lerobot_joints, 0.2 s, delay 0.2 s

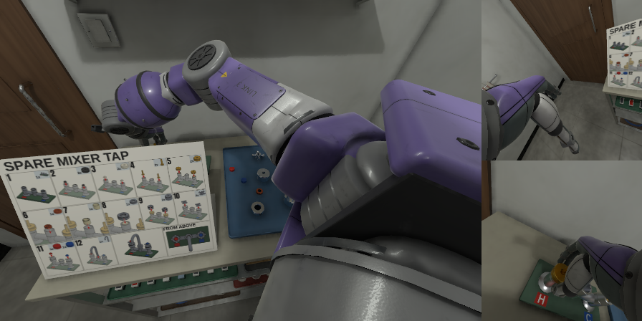R joints 125 32 -126 67 73 -71 105, 648 -324 91, 0 0 -100, 46 -89 0, 44, tips 15 17 124, 24 76 125, 7 77 125, -10 40 66. L joints 101 80 -40 131 84 -95 47, 401 291 319, 0 0 -100, -100 0 0, 96, tips 15 12 123, 21 -106 124, 4 -106 125, -13 -107 122. Torso joints 445. Base. Head -60 43. Camera 123 -72 485, 37 -64 -68, -86 -51 0
{"right_j1.pos": 124.7, "right_j2.pos": 31.9, "right_j3.pos": -126.3, "right_j4.pos": 66.5, "right_j5.pos": 72.6, "right_j6.pos": -71.0, "right_j7.pos": 104.6, "right_grip.pos": 46, "right_thumb_x.pos": 14.6, "right_thumb_y.pos": 17.4, "right_thumb_z.pos": 124.1, "right_index_x.pos": 24.1, "right_index_y.pos": 76.2, "right_index_z.pos": 125.3, "right_middle_x.pos": 6.7, "right_middle_y.pos": 77.2, "right_middle_z.pos": 125.3, "right_ring_x.pos": -10.1, "right_ring_y.pos": 40.4, "right_ring_z.pos": 65.9, "left_j1.pos": 101.0, "left_j2.pos": 79.8, "left_j3.pos": -39.8, "left_j4.pos": 130.7, "left_j5.pos": 84.2, "left_j6.pos": -95.1, "left_j7.pos": 47.1, "left_grip.pos": 100, "left_thumb_x.pos": 15.1, "left_thumb_y.pos": 12.0, "left_thumb_z.pos": 123.1, "left_index_x.pos": 21.1, "left_index_y.pos": -105.7, "left_index_z.pos": 124.2, "left_middle_x.pos": 4.0, "left_middle_y.pos": -106.2, "left_middle_z.pos": 125.3, "left_ring_x.pos": -12.5, "left_ring_y.pos": -106.9, "left_ring_z.pos": 121.5, "t1.pos": 445.1, "forward.pos": 0.0, "left.pos": 0.0, "turn_left.pos": 0.0, "pan.pos": -59.5, "tilt.pos": 42.5}

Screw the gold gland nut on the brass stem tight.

{"right_j1.pos": 124.3, "right_j2.pos": 43.8, "right_j3.pos": -121.1, "right_j4.pos": 77.4, "right_j5.pos": 63.7, "right_j6.pos": -55.1, "right_j7.pos": 79.2, "right_grip.pos": 39, "right_thumb_x.pos": 14.6, "right_thumb_y.pos": 21.4, "right_thumb_z.pos": 124.1, "right_index_x.pos": 24.1, "right_index_y.pos": 72.2, "right_index_z.pos": 125.3, "right_middle_x.pos": 6.7, "right_middle_y.pos": 73.2, "right_middle_z.pos": 125.3, "right_ring_x.pos": -10.1, "right_ring_y.pos": 40.4, "right_ring_z.pos": 65.4, "left_j1.pos": 100.9, "left_j2.pos": 79.8, "left_j3.pos": -39.8, "left_j4.pos": 130.7, "left_j5.pos": 84.2, "left_j6.pos": -95.0, "left_j7.pos": 47.0, "left_grip.pos": 100, "left_thumb_x.pos": 15.1, "left_thumb_y.pos": 12.0, "left_thumb_z.pos": 123.1, "left_index_x.pos": 21.1, "left_index_y.pos": -105.7, "left_index_z.pos": 124.2, "left_middle_x.pos": 4.0, "left_middle_y.pos": -106.2, "left_middle_z.pos": 125.3, "left_ring_x.pos": -12.5, "left_ring_y.pos": -106.9, "left_ring_z.pos": 121.5, "t1.pos": 445.3, "forward.pos": 0.1, "left.pos": 0.1, "turn_left.pos": 0.0, "pan.pos": -59.4, "tilt.pos": 42.5}
